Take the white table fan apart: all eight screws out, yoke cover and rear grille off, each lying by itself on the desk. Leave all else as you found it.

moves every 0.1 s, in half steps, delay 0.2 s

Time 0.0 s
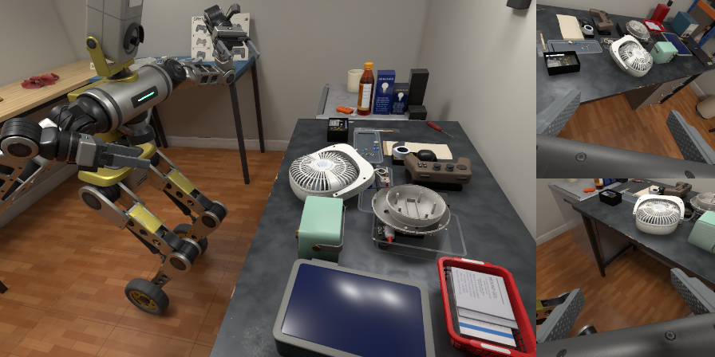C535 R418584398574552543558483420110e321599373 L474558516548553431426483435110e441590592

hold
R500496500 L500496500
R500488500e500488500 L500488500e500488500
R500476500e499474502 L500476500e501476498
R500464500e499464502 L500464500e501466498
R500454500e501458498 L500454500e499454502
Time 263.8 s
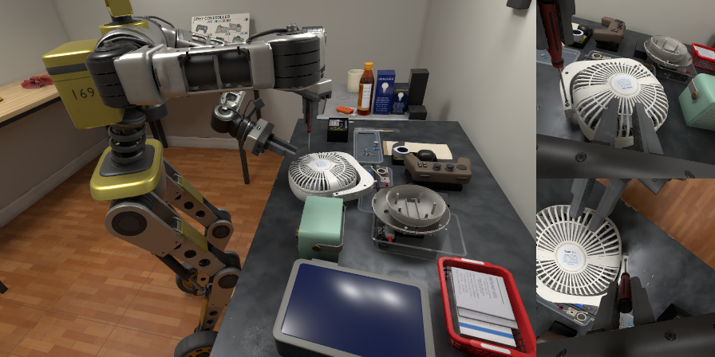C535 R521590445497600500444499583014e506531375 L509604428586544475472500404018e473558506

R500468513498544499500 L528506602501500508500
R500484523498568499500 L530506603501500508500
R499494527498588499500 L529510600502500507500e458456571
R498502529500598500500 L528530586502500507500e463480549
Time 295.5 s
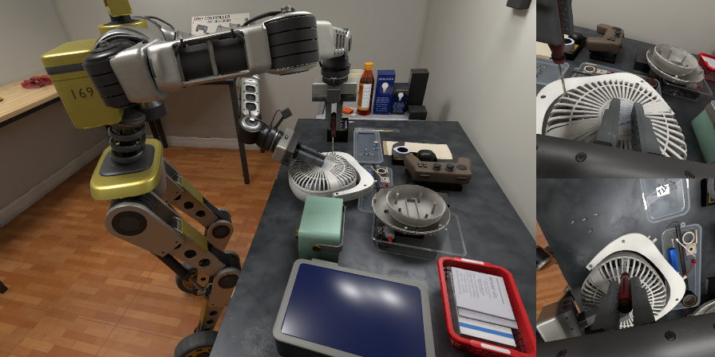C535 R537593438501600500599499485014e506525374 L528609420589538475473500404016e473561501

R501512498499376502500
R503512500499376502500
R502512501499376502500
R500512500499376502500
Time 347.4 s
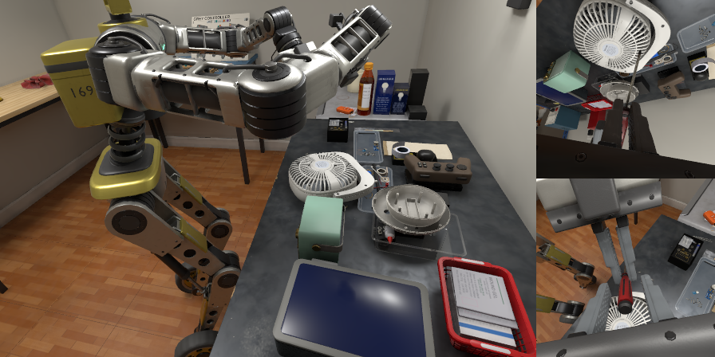C535 R526564435468570564585491552039e498536346 L525570439539577450585491552009e467548526

hold
hold
hold
hold
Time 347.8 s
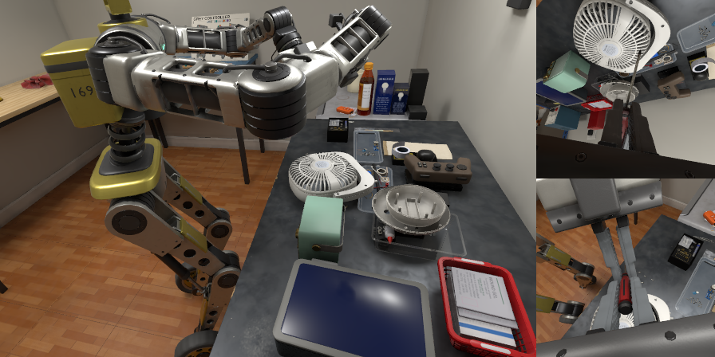C535 R526564436468570564585491552014e498537346 L525570439540577450585491552009e467548526

hold
L500500500500500500513
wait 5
L500500500500500500508
hold
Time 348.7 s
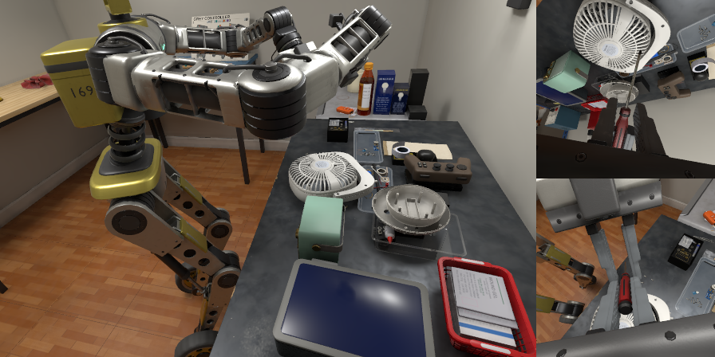C535 R526564436468570564585491552014e498537346 L525570439539577450585491552022e467548526

hold
hold
L494490508
L481472521501502498500
R506502492493506500500 L478470526509508494500
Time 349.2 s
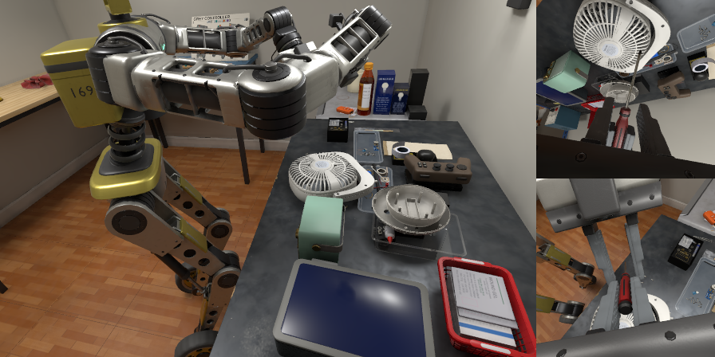C535 R526564436468570564585491552014e498537346 L525570439539577450585491552030e467548526

R518506476480518497500 L482486514521520486500
R529510465468528496500 L491506498530530480497
R534510455461534495500 L497516490534532478500
R535510454456536495500 L501522488535532477500
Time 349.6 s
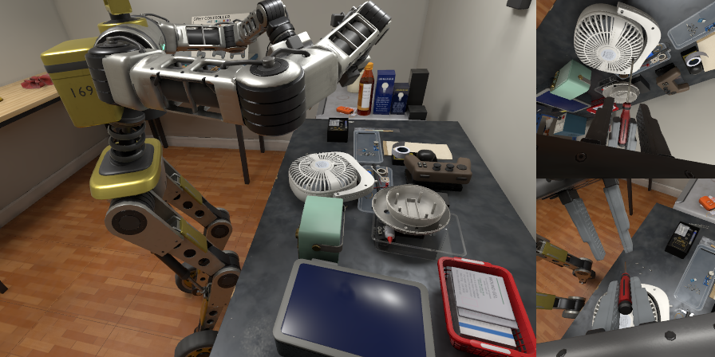C535 R529565432474576559589495545014e498535345 L521565443541579454588479542028e466545529

R536510452455536496500 L501522486535534477500
R536510452455536496500 L501522486534534478500
R535510451456536495500e507460520 L501522486533532477500
R532508451458538496500e507464523 L501522486534532475497
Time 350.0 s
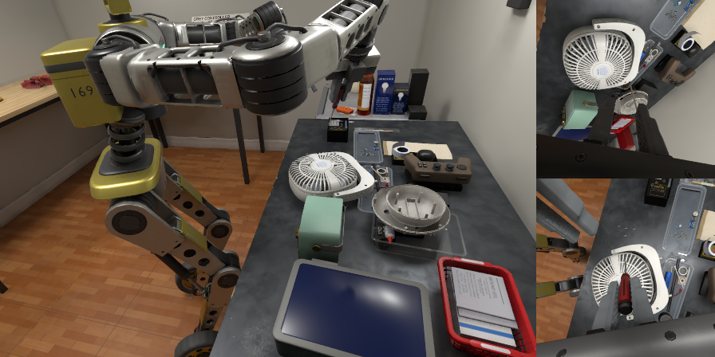C535 R536568422489592537598503520014e498528345 L521570440544582464590457511027e469541525

R528508456461542495500 L502520484535534477500
R525510464467552497500 L502520484535534477500
R518514473477566500500 L502520484533532477500
R509518484486582502500 L501520486533532477500
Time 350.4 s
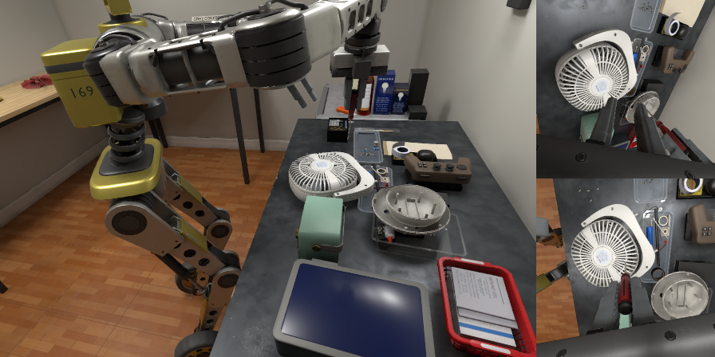C535 R543570412499600509599502489014e499521350 L521574437551582474579443476024e472538520

R502520494494594501500 L502520487535534477500
R500522500499602502500 L502518484535534477497
R500524500500604500500 L502518484533532477500
R499524502500606500500 L503520482533532477500
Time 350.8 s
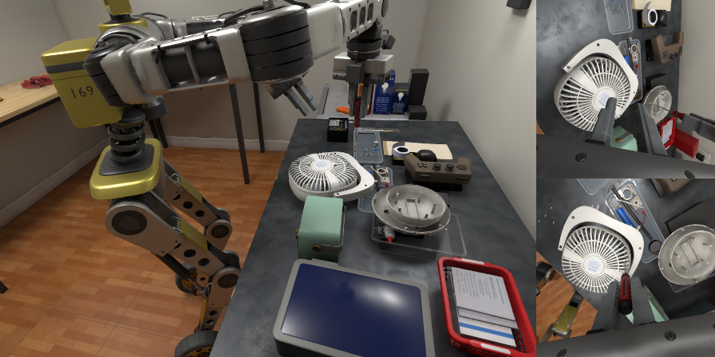C535 R544573409500600500574500433014e500520352 L521579434560578480558441444024e474536516

R499522502500606500500e500500500 L503520482535534477500
R500520500500604500500e500500500 L500518483535534477500
R502518501500604500500 L500518483533532477500
R499518502500604500500 L502518481533532477497
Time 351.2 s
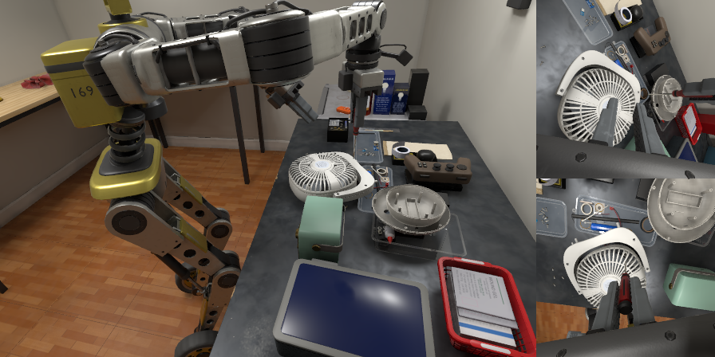C535 R545579409500600500505500400014e500522352 L522583430568571483531451418021e476533511

R500516500500604500500 L502518481535532477500
R500516500500606500500e500498500 L503518482535534477500e505480471
R500516500500606500500e500494503 L502518481534534478500
R500514503500602500500 L505526481531532479500
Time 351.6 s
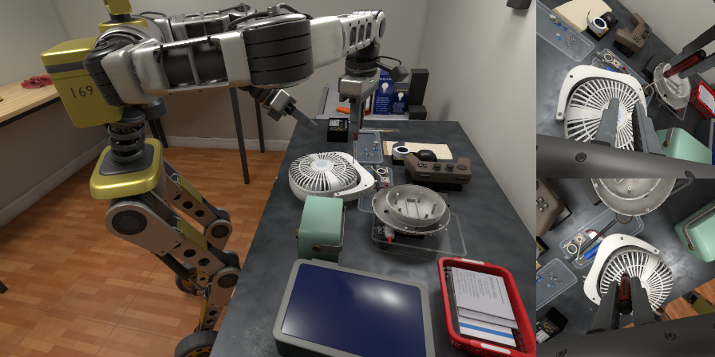C535 R545582409500600500434500425014e501522352 L522587426576562483502471404018e477531505

R500514500500596500500 L507540480529528479500
R500514500500582500500 L512552484522522484497
R500510500500562500500 L514560488514514491497
R500506500500540500500 L516562492
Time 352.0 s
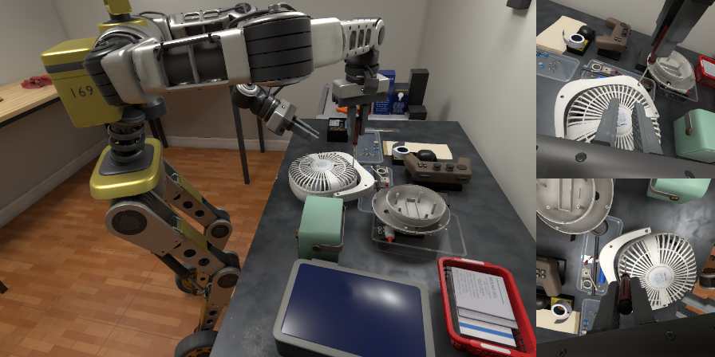C535 R545586410500600500401500489014e501522353 L524594422581554478477495403017e479529498

L516562495
L512552497
R500500500500500500500 L506540499500500500500
L501524498
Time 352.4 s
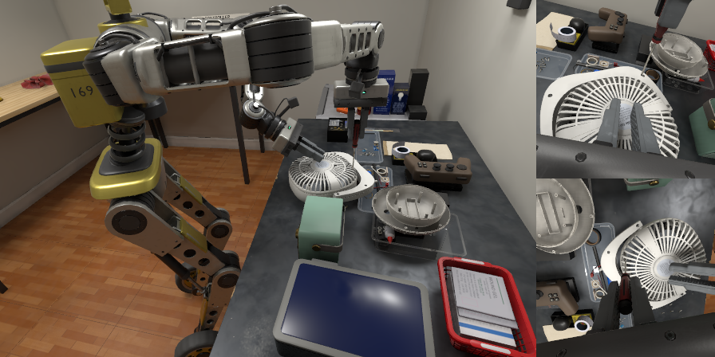C535 R545587410500600500401500513014e501523353 L527607420582553477473500404015e479538494

hold
L498518503
hold
hold
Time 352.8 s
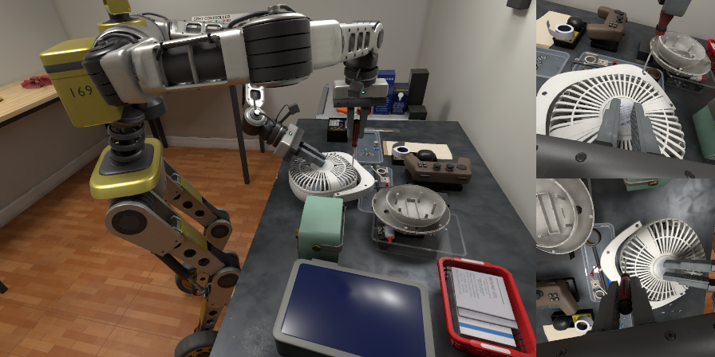C535 R544587410500600500401500513014e501522353 L528609419583551477473500404015e479541492

R504516501
R506530499
R506530499
R503520500
R502516501
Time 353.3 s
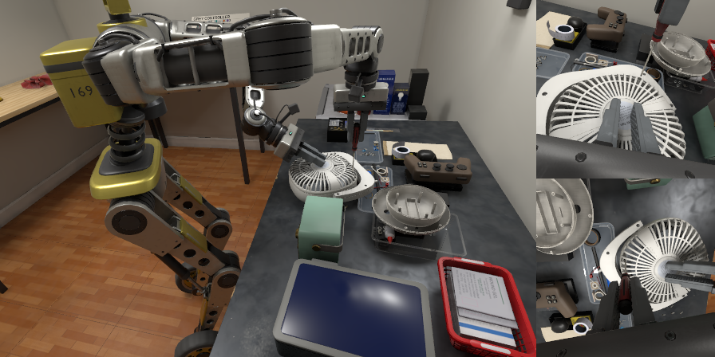C535 R545590410500600500401500513014e501524353 L528609420583551476473500404015e479541492

R500514500
R503510500
R501508498
R501510498
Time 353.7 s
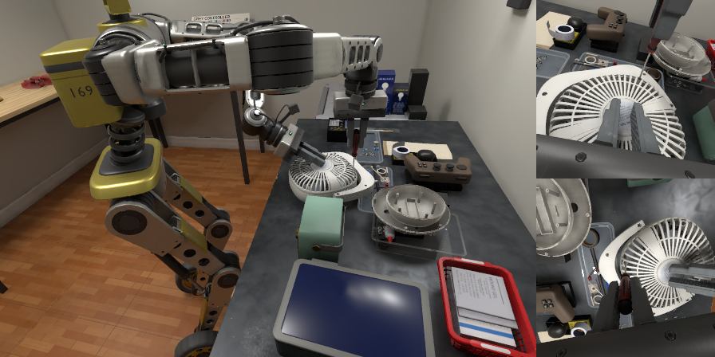C535 R545593410500600500401500513014e502526354 L528609420583551476473500404015e479541492

R500512497
hold
hold
R500512497499450502500
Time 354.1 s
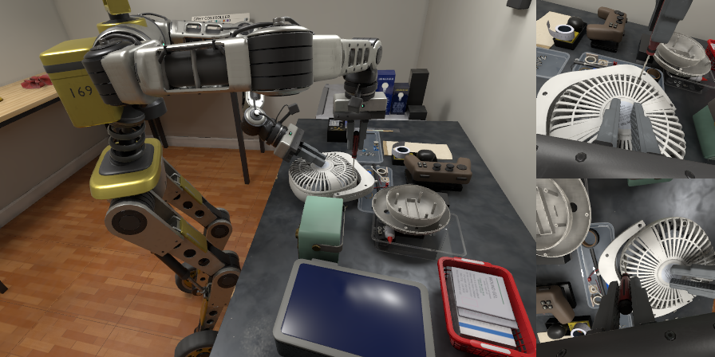C535 R545594410500600500401501513014e501526354 L528609420583551477473500404015e479541492

R500512497499400502500
R500512497499380502500
R498510499499378502500e500502500
R498510499499378502500e500500500
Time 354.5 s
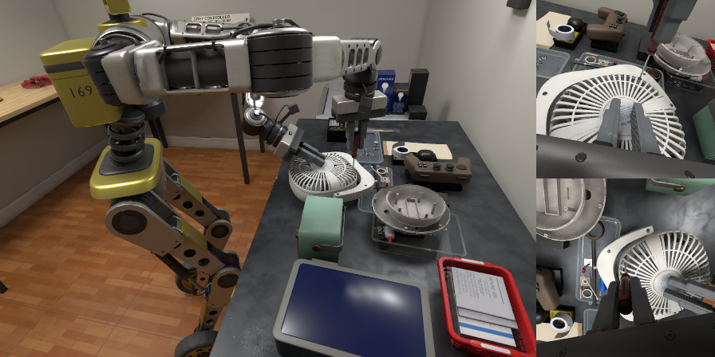C535 R545594409501600500403501478014e501527353 L528609420583551476473500404015e479541492

R500510497499378502500
R500508497500378503500
R500508497500386503500
R498508499499426502500
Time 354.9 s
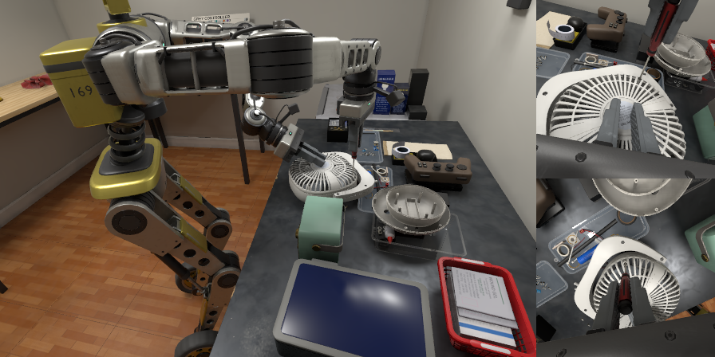C535 R545594409501600500456500410014e501527353 L528609420583551477473500404015e479541492

hold
hold
hold
R501510498500450503500
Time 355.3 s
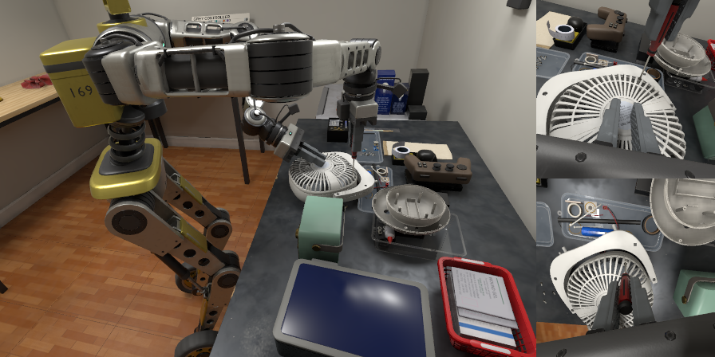C535 R545594409501600500509500400014e501528353 L528609420583551476473500404015e479541492

R501510498499400502500
R500510497499378502500
R501510498499378502500e498500499
R501510498499378502500
